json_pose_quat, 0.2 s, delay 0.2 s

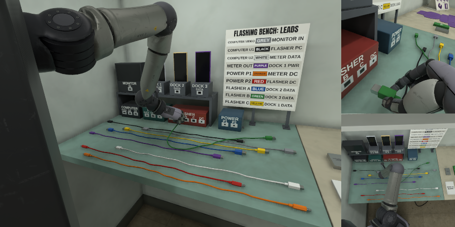R 313 -537 54, 40 -48 -78, -77 -64 0, 3, tips 13 29 104, 14 52 105, 5 38 52, -8 36 47. Base. Camera -380 -160 362, 85 -41 -33, -45 -89 -5
{"arm": {"position": [0.313, -0.537, 0.054], "rotation": [0.140, 0.855, -0.398, 0.301], "gripper": 0.003, "thumb": [0.013, 0.029, 0.104], "index": [0.014, 0.052, 0.105], "middle": [0.005, 0.038, 0.052], "ring": [-0.008, 0.036, 0.047]}, "base": [0.000, 0.000, 0.000]}

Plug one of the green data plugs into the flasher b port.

{"arm": {"position": [0.316, -0.547, 0.046], "rotation": [0.144, 0.849, -0.411, 0.299], "gripper": 0.000, "thumb": [0.015, 0.038, 0.101], "index": [0.015, 0.043, 0.102]}}
